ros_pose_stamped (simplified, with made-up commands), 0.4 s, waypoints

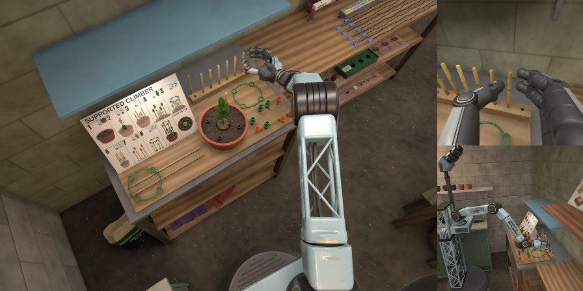R 1012 -337 1014, 94 27 -20, 27 -96 -1, 22, tips 0 -23 176, 30 22 178, 0 22 179, -30 122 159. Base. Camera 209 182 2051, 40 -16 -90, -44 -90 -3
pose: {position: {x: 1.0125, y: -0.3372, z: 1.0139}, orientation: {x: -0.769, y: -0.105, z: -0.624, w: 0.090}}
gripper: {position: 0.0222}
thumb: {thumb_x: 0.0000, thumb_y: -0.0234, thumb_z: 0.1756}
index: {index_x: 0.0303, index_y: 0.0215, index_z: 0.1783}
middle: {middle_x: 0.0000, middle_y: 0.0221, middle_z: 0.1786}
ring: {ring_x: -0.0303, ring_y: 0.1223, ring_z: 0.1591}
base: {forward: 0.0000, left: 0.0000, turn_left: 0.000}

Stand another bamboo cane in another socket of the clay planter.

pose: {position: {x: 1.0414, y: -0.3273, z: 1.0080}, orientation: {x: -0.767, y: -0.107, z: -0.627, w: 0.088}}
gripper: {position: 0.0224}
thumb: {thumb_x: 0.0000, thumb_y: -0.0242, thumb_z: 0.1759}
index: {index_x: 0.0303, index_y: 0.0212, index_z: 0.1776}
middle: {middle_x: 0.0000, middle_y: 0.0224, middle_z: 0.1788}
ring: {ring_x: -0.0303, ring_y: 0.1254, ring_z: 0.1562}
base: {forward: -0.0002, left: 0.0000, turn_left: 0.000}
